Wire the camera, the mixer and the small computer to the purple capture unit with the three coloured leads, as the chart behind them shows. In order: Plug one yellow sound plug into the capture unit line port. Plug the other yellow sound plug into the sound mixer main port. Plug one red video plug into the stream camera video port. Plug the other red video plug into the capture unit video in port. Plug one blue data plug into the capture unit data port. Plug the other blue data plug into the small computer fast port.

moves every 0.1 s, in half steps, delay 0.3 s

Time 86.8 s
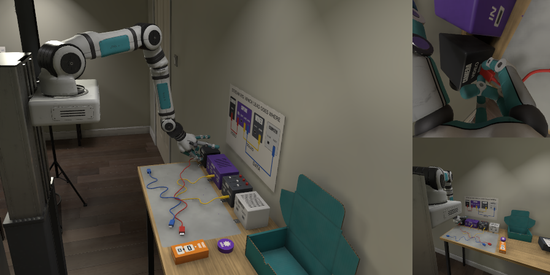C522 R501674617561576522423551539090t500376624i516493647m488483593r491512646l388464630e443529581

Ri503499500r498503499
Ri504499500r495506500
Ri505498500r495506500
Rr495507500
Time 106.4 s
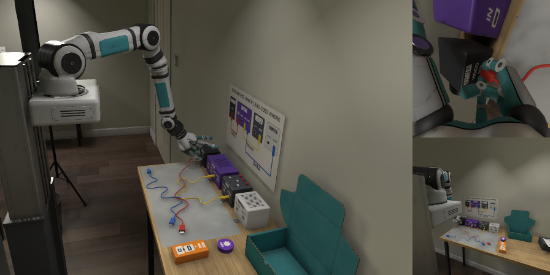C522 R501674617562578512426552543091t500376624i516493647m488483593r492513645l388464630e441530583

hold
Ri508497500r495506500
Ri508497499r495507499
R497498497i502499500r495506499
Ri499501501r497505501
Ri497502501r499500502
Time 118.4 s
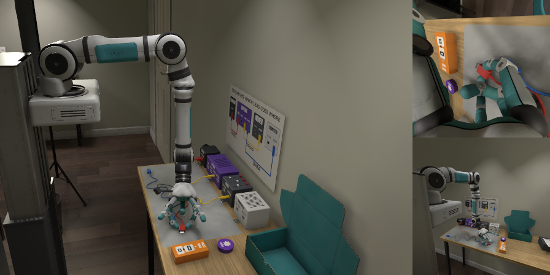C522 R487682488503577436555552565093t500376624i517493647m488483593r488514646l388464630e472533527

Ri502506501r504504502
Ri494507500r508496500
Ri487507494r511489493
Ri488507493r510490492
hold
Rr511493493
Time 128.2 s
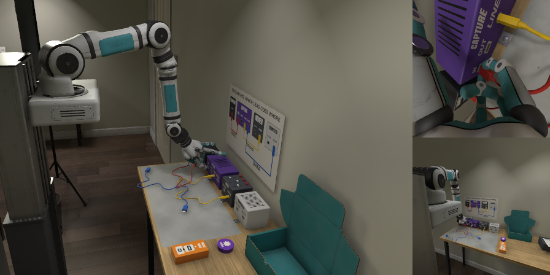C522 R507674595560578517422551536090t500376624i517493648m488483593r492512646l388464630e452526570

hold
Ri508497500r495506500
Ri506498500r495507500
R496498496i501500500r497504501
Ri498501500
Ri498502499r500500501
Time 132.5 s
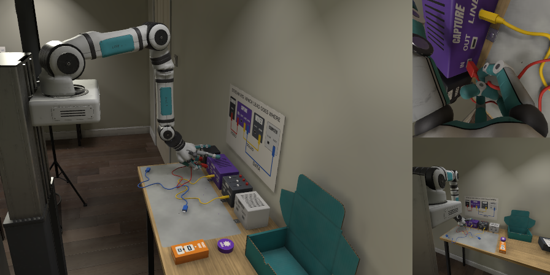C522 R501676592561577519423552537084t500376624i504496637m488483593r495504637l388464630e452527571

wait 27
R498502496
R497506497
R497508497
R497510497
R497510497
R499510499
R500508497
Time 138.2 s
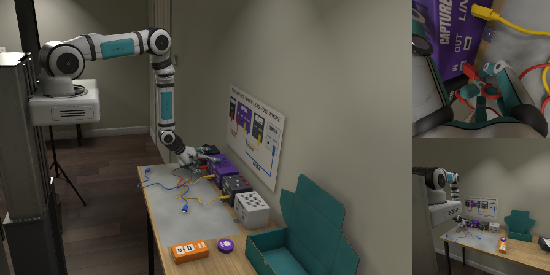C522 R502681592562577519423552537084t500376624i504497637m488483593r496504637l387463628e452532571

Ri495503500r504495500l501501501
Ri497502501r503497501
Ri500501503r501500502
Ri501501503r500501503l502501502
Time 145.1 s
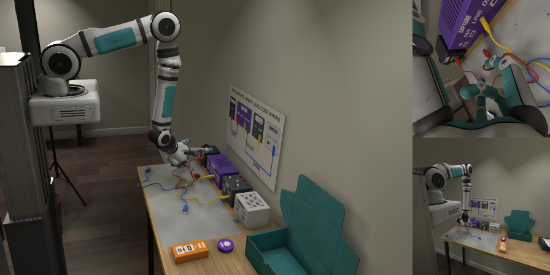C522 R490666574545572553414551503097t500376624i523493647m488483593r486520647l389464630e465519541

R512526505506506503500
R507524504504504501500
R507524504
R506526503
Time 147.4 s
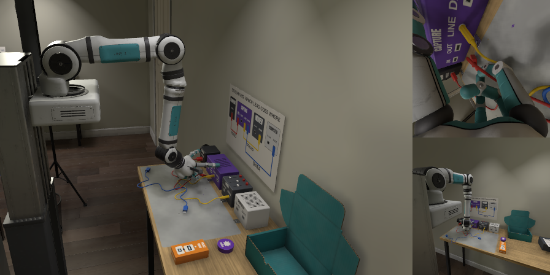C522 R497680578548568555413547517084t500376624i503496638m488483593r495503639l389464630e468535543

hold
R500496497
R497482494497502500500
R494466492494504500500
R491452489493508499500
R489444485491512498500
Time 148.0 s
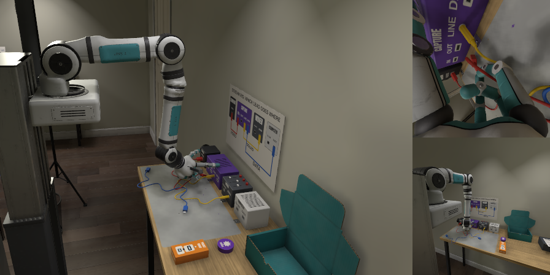C522 R497679577548568555413547517084t500376624i503495637m488483593r495502638l389464630e468533544

R490444475489520498500
R492448464489528498500
R495456458490532499500
R496466453492534500500
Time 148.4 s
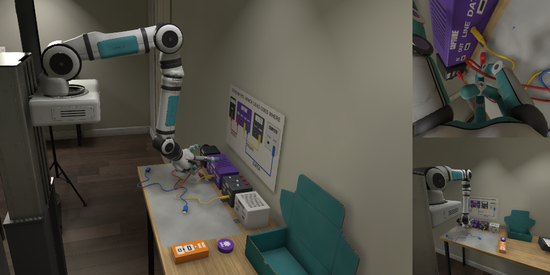C522 R495669575552571547415549520084t500376624i503495637m488483593r495502638l389464630e464521547

R495474455493534499500
R496480456493534499500
R498488460493536499500
R499494462494536500500
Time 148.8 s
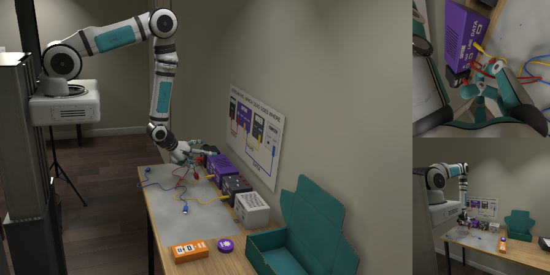C522 R494660565561574528422551536084t500376624i503495637m488483593r495502638l389464630e459512550

R500500465496536499500
R501506469496536499500
R501512472497536500500
R503516473500536500500
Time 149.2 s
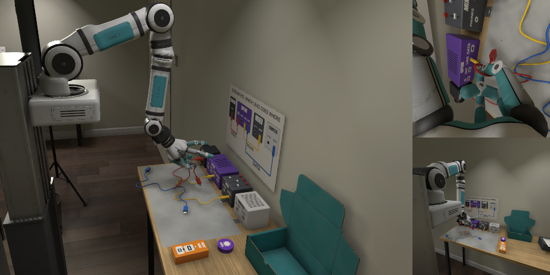C522 R494658556566575508434553553084t500376624i503495637m488483593r495502638l389464630e457510554

R504518474500536500500
R504518474499536499500
R503516479499532499500
R500514482500526500500
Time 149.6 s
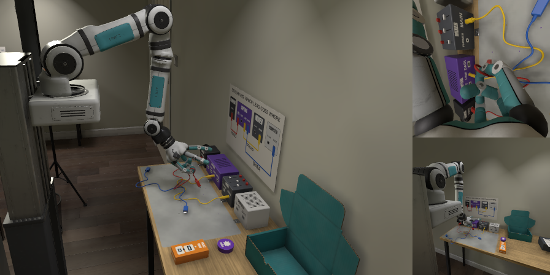C522 R495662549565575487453553570084t500376624i503495637m488483593r495502638l389464630e456513558

R501510484499520501500
R501506487499516501500
R500504492500510500500
R501502493500506500500
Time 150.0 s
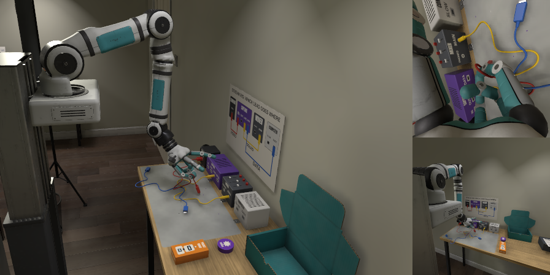C522 R495665545562574475467554578084t500376624i503495637m488483593r495502638l389464630e456517561

R500500494500504500500
R500500494
R498500496500502500500
hold
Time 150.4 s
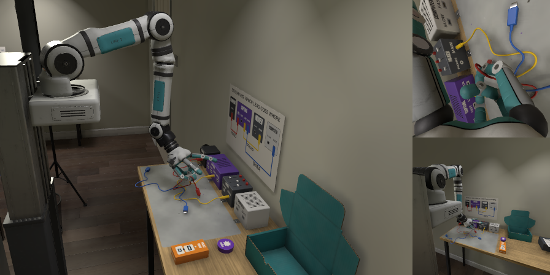C522 R495666544560574470473554580084t500376624i503495637m488483593r495502638l389464630e456518561

hold
hold
hold
R502500486500510500500
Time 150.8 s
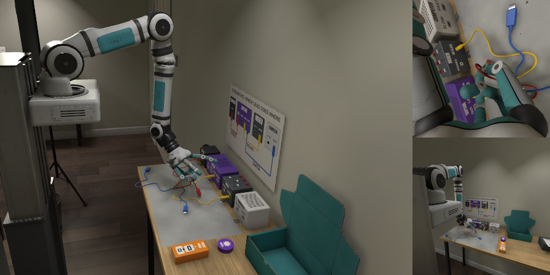C522 R495666544559574469474554580084t500376624i503495637m488483593r495502638l389464630e456518561

R507500471500520500500
R511502461501528499500
R512502454501534499500
R515504451500536500500
R516504450500536500500
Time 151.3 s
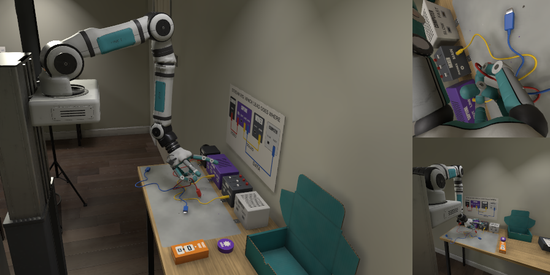C522 R496667538555574462485554583084t500376624i503495637m488483593r495502638l389464630e457518559

R514508448500534500500
R514510448500530500500
R515510454500524500500
R514510461500518500500
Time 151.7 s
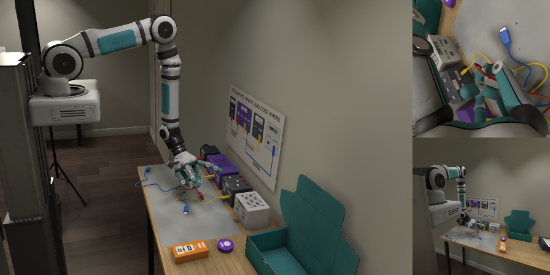C522 R499668529545574450505554584084t500376624i503495637m488483593r495502638l389464630e461521553

R514512464500514500500
R514514464500514500500
R512514465500512500500
R514514467499508499500
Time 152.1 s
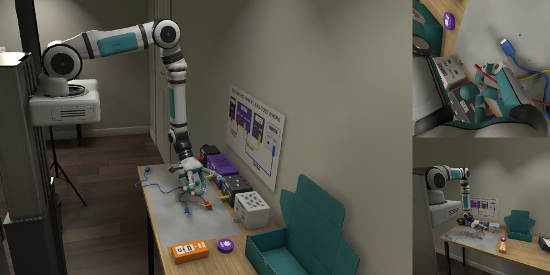C522 R502671519535575443519554582084t500376624i503495637m488483593r495502638l389464630e465524547

R512516465500506500500
R514516467500506500500
R513514471500506500500i488508488
R509512475500506500500
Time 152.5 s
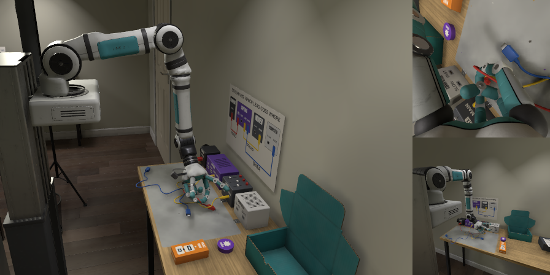C522 R505674512531574440525554580084t500376624i503495637m488483593r495502638l389464630e468528542

R506508481
R504506487500502500500
R502504491r511490488
R501502493
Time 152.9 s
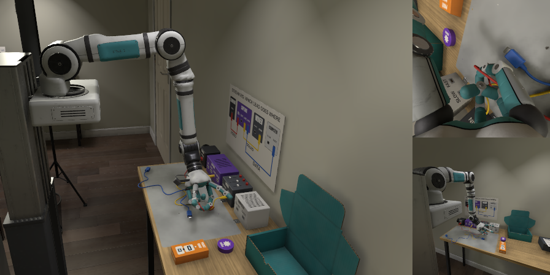C522 R507678506528574439529554579084t500376624i503495637m488483593r495502638l389464630e469531538

hold
R500498497
hold
hold
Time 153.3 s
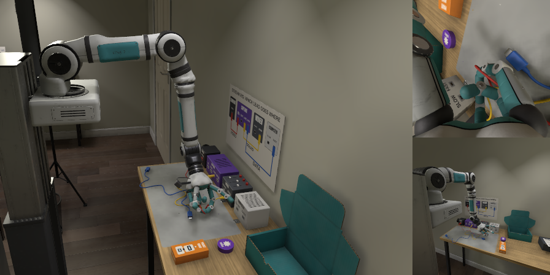C522 R508679505527574439529554579084t500376624i503495637m488483593r494501638l389464630e470532537

Ri488508488
hold
hold
hold
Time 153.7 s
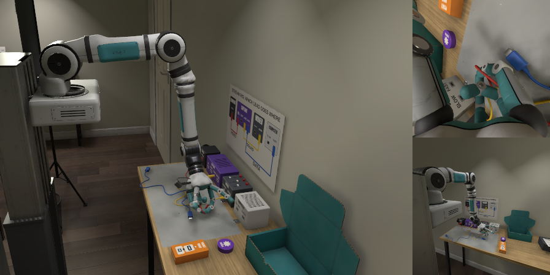C522 R508679505527574439529554579084t500376624i503495637m488483593r494501638l389464630e470532537

hold
hold
hold
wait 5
R501498484500502500500
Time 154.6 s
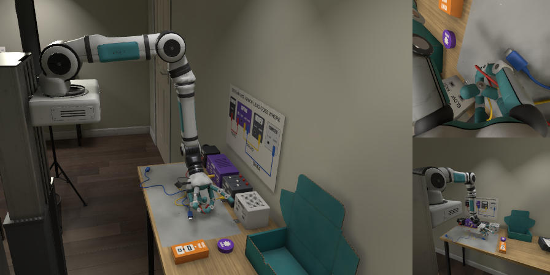C522 R508679505527574439529554579084t500376624i503495637m488483593r495501637l389464630e470532537

R501500472
R501500466
R501500466
R503500467
R503500467
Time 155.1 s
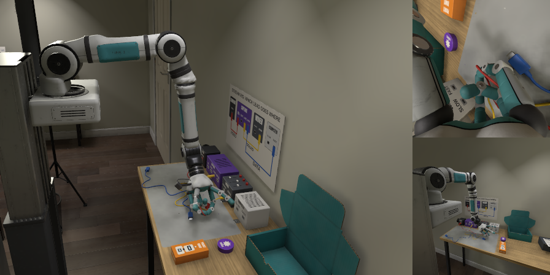C522 R508679500527574439530554579084t500376624i503495637m488483593r494501637l389464630e471532534

R501498469
R500498473
R502500480
R501500484
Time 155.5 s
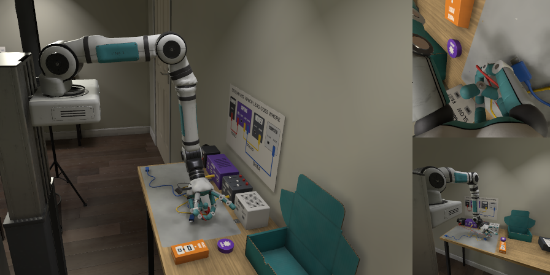C522 R509679493527574439530554579084t500376624i503495637m488483593r494501637l389464630e472532529

R501500487
R500498492
hold
hold
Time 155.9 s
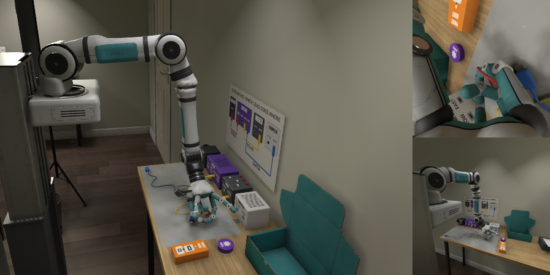C522 R509679490527574439530554579084t500376624i503495637m488483593r495501637l389464630e472533526

hold
Ri516499509r494514508
Ri515499508r495514507
Ri515498508r494513507
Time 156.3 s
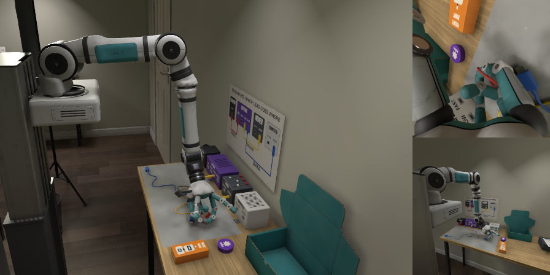C522 R509679490527574439530554579084t500376624i503495637m488483593r495501637l389464630e472533526

Ri513495505r493511505
Ri510496503r494508503
hold
hold
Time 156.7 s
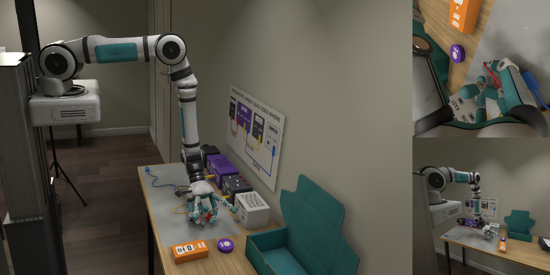C522 R509679490527574439530554579093t500376624i518495645m488483593r489516645l389464630e472533526

hold
hold
hold
hold
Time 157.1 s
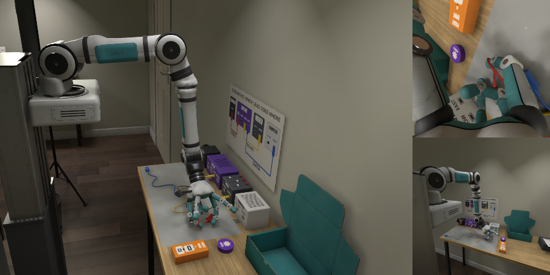C522 R509679490527574439530554579098t500376624i525494646m488483593r485521647l389464630e472533526

hold
hold
R499498499
R490492508500496500500
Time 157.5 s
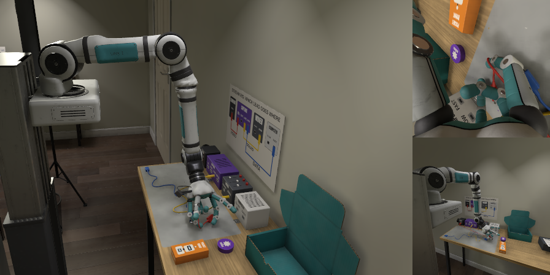C522 R509679490527574439530554579098t500376624i525494646m488483593r485521647l389464630e472533526

R480484519500492500500
R473480524500486500500
R469482523500482500500
R463484520501478501500
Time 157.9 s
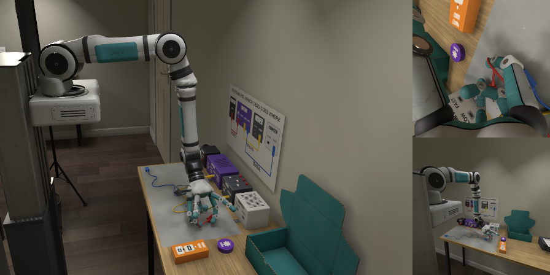C522 R508677492528574439528554579098t500376624i525493646m488483593r485521647l389464630e471531528

R458486516503474503500
R458488513504472501500
R458488511503472500500
R459484506501468501500
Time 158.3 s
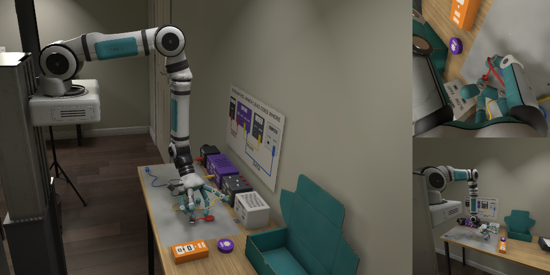C522 R500674497537575445514554583098t500376624i525493646m488483593r485521647l389464630e470525530

R461482505501466501500
R467480500501466501500
R476480497501468501500
R483484495500476500500
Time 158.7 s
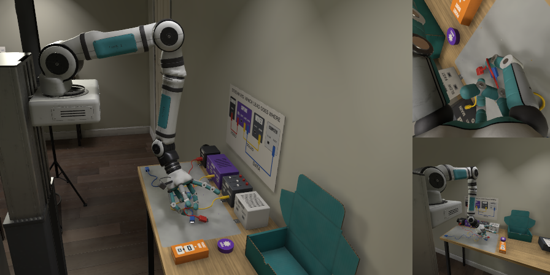C522 R492671500548576457493552585098t500376624i525493646m488483593r485521647l389464630e469522528

R487488496501482499500
R491490498501488499500
R491492498500492500500
R494494497500494500500
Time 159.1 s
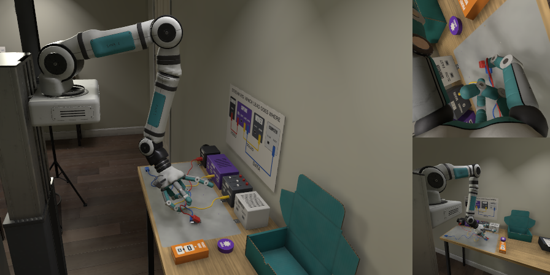C522 R488667500555577467476552582098t500376624i525493646m488483593r485521647l389464630e469519522

R497496497500496500500
hold
hold
hold
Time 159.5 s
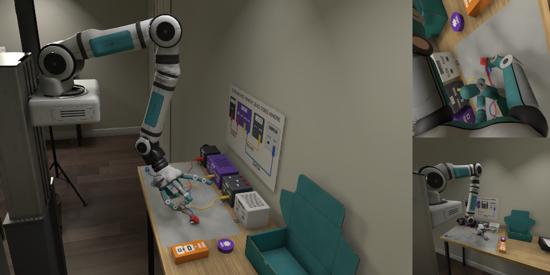C522 R488666500557577470472552581098t500376624i525493646m488483593r485521647l389464630e469518519

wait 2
R507488498
R518476495
R527472494
R534474495
R540484498
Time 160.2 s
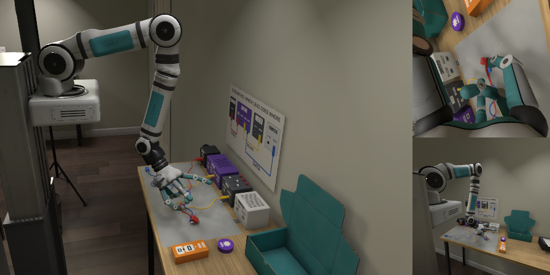C522 R489665500557577470472552581098t500376624i525493646m488483593r485521647l389464630e468515519

R543494501
R544498502
R541502502
R531512501
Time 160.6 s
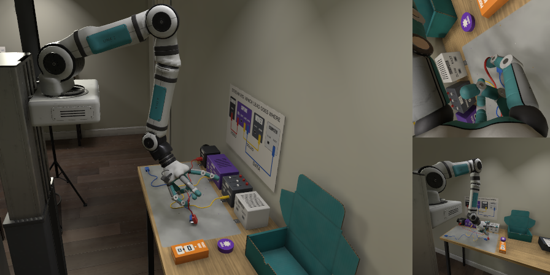C522 R497661499557577470472552581098t500376624i525493646m488483593r485521647l389464630e466511518

R520522502
R507528501
R497532500
R487532499
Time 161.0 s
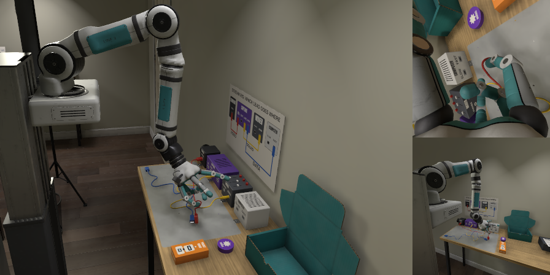C522 R505663500557577470472552581098t500376624i525492646m488483593r485521647l389464630e468514518

R484530499
R480530498
R477528498
R473522494
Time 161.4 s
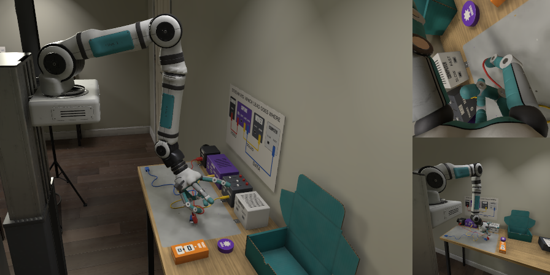C522 R504670500557577470472552581098t500376624i525492646m488483593r485521647l389464630e470521519

R467516492
R461510489
R458502489
R460490491
